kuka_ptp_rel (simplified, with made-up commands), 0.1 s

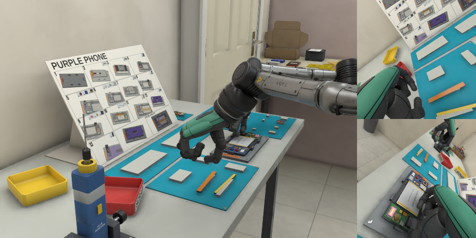R joints 67 27 -56 71 91 -75 -59, 561 -56 865, 1 4 -100, -1 100 4, 12, tips 17 28 108, 17 66 108, 7 43 74, -10 40 66, -21 39 60. L joints 96 74 -96 116 56 -63 60, 523 298 925, 0 0 -100, -99 -15 0, 6, tips 18 -32 106, 18 -62 108, 7 -44 74, -10 -40 66, -21 -39 60. Torso joints 241. Base. Camera 217 945 1263, 46 -83 -31, -87 -49 1

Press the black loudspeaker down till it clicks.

R: PTP_REL {A1 0.43, A2 0.40, A3 0.03, A4 0.17, A5 -0.13, A6 -0.81, A7 0.21}
R: GRIP(14.1)
L: PTP_REL {A1 -0.04, A2 -0.09, A3 -0.03, A4 -0.15, A5 0.01, A6 0.06, A7 -0.03}
L: GRIP(6.2)
